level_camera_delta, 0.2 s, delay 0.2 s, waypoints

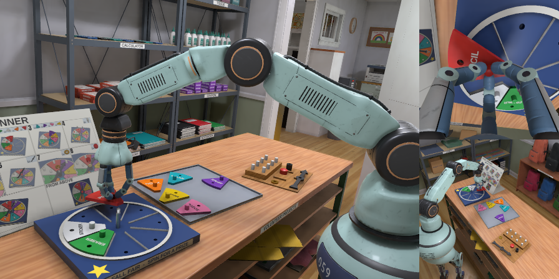R -219 418 854, 0 100 0, 58 0 -82, 9, tips 0 -13 146, 10 6 146, -11 6 146. Base. Camera 502, 3 27 96, 100 -10 0

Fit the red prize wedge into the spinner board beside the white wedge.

R478512456500471500491t500510495i488493493m512493493 B500500500
